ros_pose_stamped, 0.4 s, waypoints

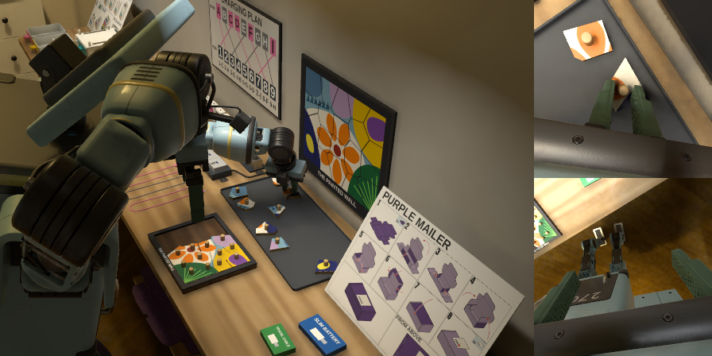R 256 -201 1294, 0 0 -100, 0 -100 0, 110. L 597 445 831, 21 31 -93, 83 -56 0, 21. Base. Camera 188 -1056 1873, 19 82 -54, 97 -22 0
right_pose: {position: {x: 0.2559, y: -0.2014, z: 1.2936}, orientation: {x: 1.000, y: 0.000, z: 0.002, w: 0.001}}
right_gripper: {position: 0.1100}
left_pose: {position: {x: 0.5974, y: 0.4446, z: 0.8312}, orientation: {x: -0.867, y: -0.460, z: -0.170, w: 0.089}}
left_gripper: {position: 0.0207}
base: {forward: 0.0000, left: 0.0000, turn_left: 0.000}

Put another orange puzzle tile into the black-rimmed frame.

right_pose: {position: {x: 0.2559, y: -0.2014, z: 1.2935}, orientation: {x: 1.000, y: 0.000, z: 0.002, w: 0.001}}
left_pose: {position: {x: 0.5982, y: 0.4445, z: 0.8311}, orientation: {x: -0.867, y: -0.461, z: -0.171, w: 0.089}}
left_gripper: {position: 0.0160}
